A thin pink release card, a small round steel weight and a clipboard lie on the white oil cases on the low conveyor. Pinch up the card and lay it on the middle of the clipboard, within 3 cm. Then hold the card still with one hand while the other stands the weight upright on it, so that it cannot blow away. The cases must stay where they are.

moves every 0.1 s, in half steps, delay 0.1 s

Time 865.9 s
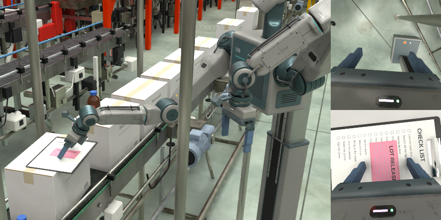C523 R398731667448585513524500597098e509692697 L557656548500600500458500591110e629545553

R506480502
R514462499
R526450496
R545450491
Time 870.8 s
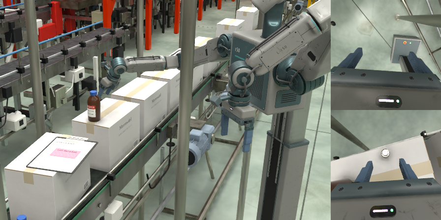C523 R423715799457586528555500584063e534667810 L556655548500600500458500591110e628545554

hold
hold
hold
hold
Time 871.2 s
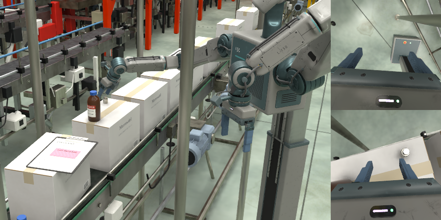C523 R423715799457586528555500584063e533667809 L557655548500600500458500591110e628545553

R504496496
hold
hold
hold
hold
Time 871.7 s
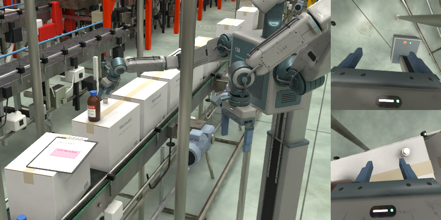C523 R423715799457586528555500584063e533667809 L557655548500600500458500591110e628545553

R511498513500510500500
R518500529500520500500
R527502546500532500500
R530506558500538500500
R524522562500536500500
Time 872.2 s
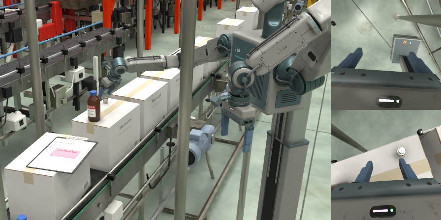C523 R425716802460586532562500578063e534666810 L557656548500600500458500591110e628545553

R512538559500530500500
R497552548500520500500
R487556539
R484552527
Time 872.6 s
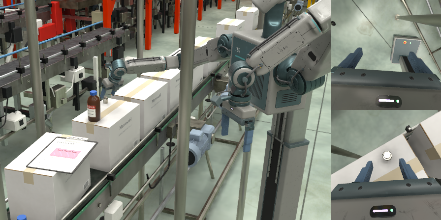C523 R427723813466586539576500565063e534670808 L557655548500600500458500591110e628545553

R485542519
R493524511
R498510506
hold
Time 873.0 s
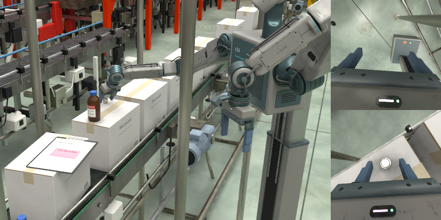C523 R424730816467586539576500565063e532675804 L556656548500600500458500591110e628545554

R502496500500500500460
R502496498500500500460
R502496498500500500460
hold
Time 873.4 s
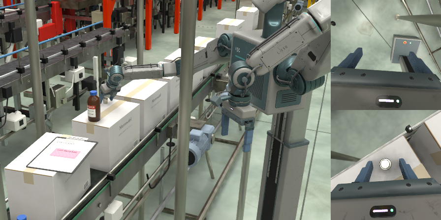C523 R424730817467586539576500565063e532675804 L557655548500600500458500591110e628545553

hold
R504496500500500502460
R502496500500500502473
hold
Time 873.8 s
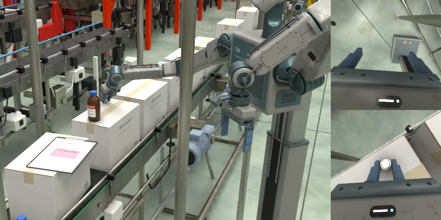C523 R424730816467586539576500565026e532675804 L557655548500600500458500591110e628545553

R502496500500500500500
hold
hold
R507472487500494500500
R514450473500486500500
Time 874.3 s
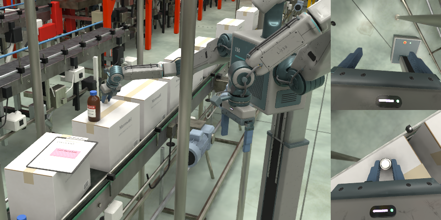C523 R424730817467586539576500565026e532675804 L557655548500600500458500591110e628545553

R528444442500476500500
R542456411500470500500
R550478384500466500500
R553494368500464500500
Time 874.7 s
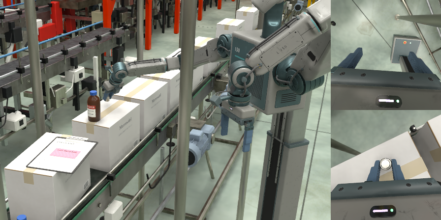C523 R429723804461586534565500576026e537666812 L557655548500600500458500591110e628545553

R548508358500466500500
R542512355500468500500
R532510351500470500500
R522504350498474500500
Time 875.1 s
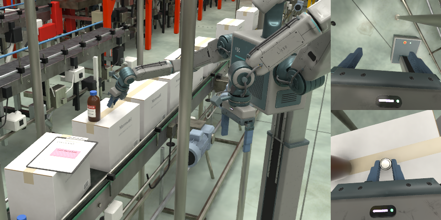C523 R435724784456586527552500585026e540670811 L557655548500600500458500591110e628545554

R507496349498476500500
R497490350500480500500
R485484351500482500500
R478482351500486502500
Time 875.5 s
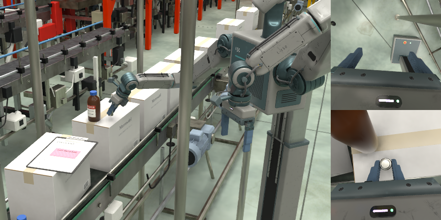C523 R436725760453586521540500592026e539688798 L557655548500600500458500591110e628545554

R470482352500488502500
R464482354500488502500
R462484356500490500500
R460486356500490500500
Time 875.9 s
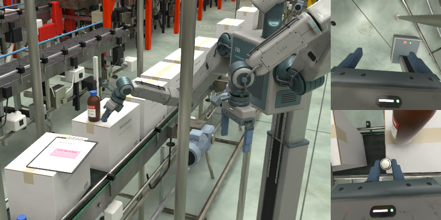C523 R431723736451586517533500594026e533705771 L557656548500600500458500591110e628545554

R460488356500492500500
R458488357500492500500
R458488357
R460486358500494502500
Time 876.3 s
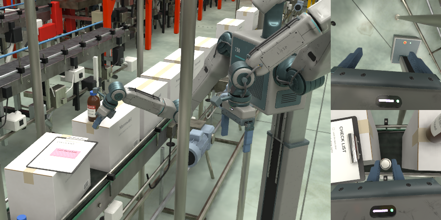C523 R423721713451586515529500596026e526711742 L557656548500600500458500591110e628545554

R462484358
R464482358
R466478358
R468476358500498500500
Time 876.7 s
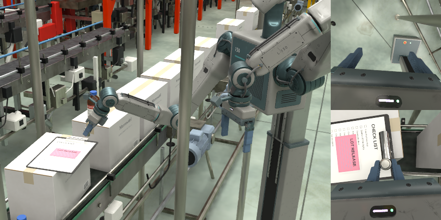C523 R416719686450586514527500596026e520706712 L557656548500600500458500591110e629545554

R468476360
R470478360
R472484364
R475490373498496502500
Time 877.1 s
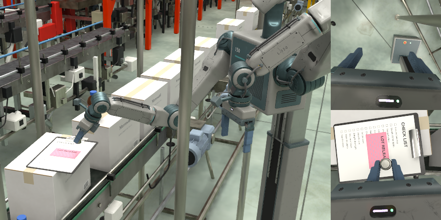C523 R411717666451586514527499596026e516699697 L557656548500600500458500591110e629545553

R481504397498494502500
R487514425498492500500
R493516458
hold
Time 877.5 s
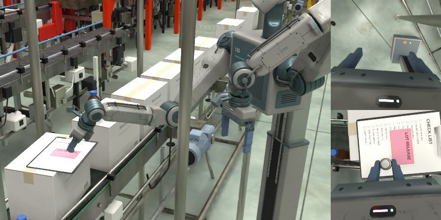C523 R408718649450586513524500597026e513690685 L557656548500600500458500591110e629545553

hold
hold
hold
R502496502
hold
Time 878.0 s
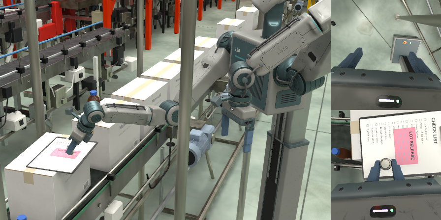C523 R407719647450586512523500597026e513689684 L557656548500600500458500591110e629545553

hold
R500496506
hold
R500496506500500502500
hold
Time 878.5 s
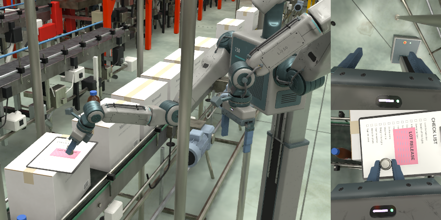C523 R407719648450586512523500597026e513689684 L557656548500600500458500591110e629545553

hold
hold
R484500507
R465506512
R443512518
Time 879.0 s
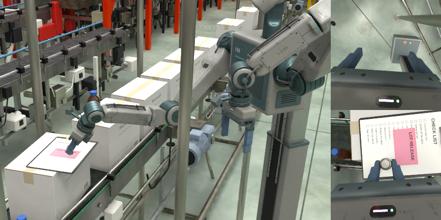C523 R407719648450586512523500597026e513689684 L557656548500600500458500591110e629545553

R431516521
R433524521
R445530518
R465534512
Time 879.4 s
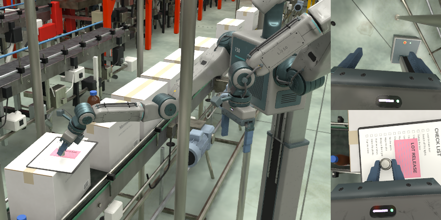C523 R395723651450586512523500597026e502678686 L557656548500600500458500591110e629545553

R484532507498500500519
R496522504
hold
hold
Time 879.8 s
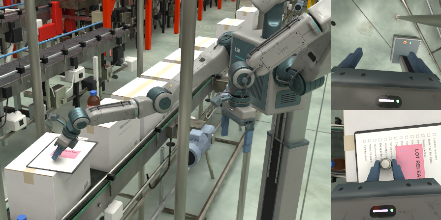C523 R391728651450586512523500597045e500674686 L557656548500600500458500591110e629545553

hold
hold
R510484501
R522468498502498500500
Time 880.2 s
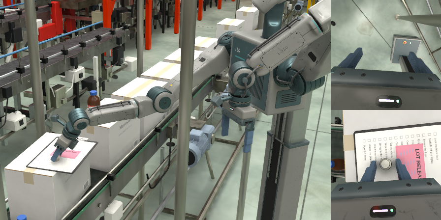C523 R391729651450586512523500597045e500674686 L557656548500600500458500591110e629545553

R536454495
R546448493
R555450490
R559454488
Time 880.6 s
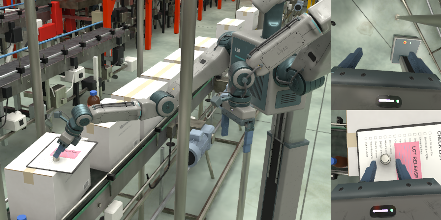C523 R396723651450586512522500597045e504680686 L557656548500600500458500591110e629545553

R557462490
R550468493
R536478495
hold
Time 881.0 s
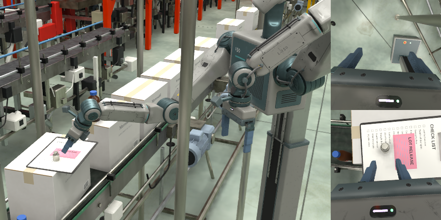C523 R406716648450586512522500597045e512688684 L557656548500600500458500591110e629545553

hold
hold
hold
R500486504508496503500 L510496495500504506500
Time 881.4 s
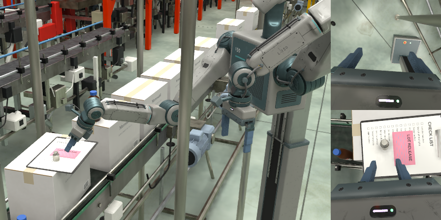C523 R407715648450586512522499597045e512688684 L557656548500600500458500591110e629545553

R499474508519490507500 L517496487501508512500
R497460512529484512500 L523496478503514520500
R497452516537480513497 L524498472504518524500
R492442527539478515500 L520502473502520528500
